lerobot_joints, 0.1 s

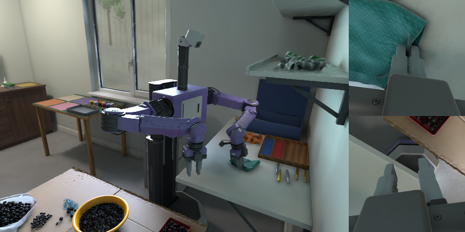R joints 145 80 35 131 -52 -102 111, 380 -306 111, 0 0 -100, -54 -84 0, 33. L joints 84 19 82 102 -71 -114 120, 452 35 18, 16 22 -96, 0 -98 -22, 5. Torso joints 690. Base. Camera 842 -967 651, -62 71 -33, 75 67 2
{"right_j1.pos": 145.3, "right_j2.pos": 80.0, "right_j3.pos": 35.3, "right_j4.pos": 131.1, "right_j5.pos": -52.2, "right_j6.pos": -101.8, "right_j7.pos": 111.0, "right_grip.pos": 35, "left_j1.pos": 84.1, "left_j2.pos": 19.4, "left_j3.pos": 81.9, "left_j4.pos": 101.7, "left_j5.pos": -70.7, "left_j6.pos": -113.6, "left_j7.pos": 120.1, "left_grip.pos": 5, "t1.pos": 690.4, "forward.pos": 0.0, "left.pos": 0.0, "turn_left.pos": 0.0}

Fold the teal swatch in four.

{"right_j1.pos": 145.2, "right_j2.pos": 79.9, "right_j3.pos": 35.3, "right_j4.pos": 131.0, "right_j5.pos": -52.2, "right_j6.pos": -101.7, "right_j7.pos": 111.0, "right_grip.pos": 35, "left_j1.pos": 84.8, "left_j2.pos": 20.4, "left_j3.pos": 82.4, "left_j4.pos": 102.6, "left_j5.pos": -69.7, "left_j6.pos": -113.8, "left_j7.pos": 119.9, "left_grip.pos": 5, "t1.pos": 690.3, "forward.pos": 0.2, "left.pos": 0.0, "turn_left.pos": 0.0}
